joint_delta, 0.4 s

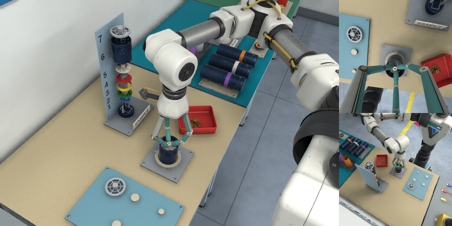R joints 100 40 -90 117 -87 91 -2, 422 -76 87, 0 0 -100, -19 -98 0, 12, tips 0 -14 198, 11 5 198, -9 8 199. Torso joints 249. Camera 121 382 785, 39 -57 -72, -79 -61 6

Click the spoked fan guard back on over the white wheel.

R534461510469538516510503t500498501i503502500m496501500
